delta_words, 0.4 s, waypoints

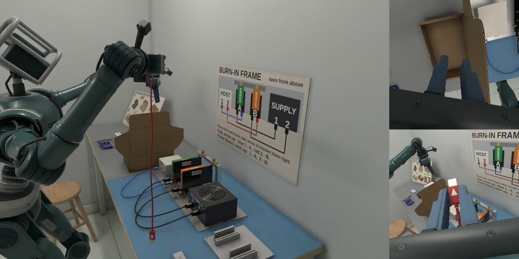R -115 71 796, 18 15 97, 98 0 -18, 15. L -197 302 1437, 11 99 -1, 0 -1 -100, 19. Base. Camera 669, 0 31 95, 100 0 0

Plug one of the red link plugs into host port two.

R right 0 close 15 B500500500
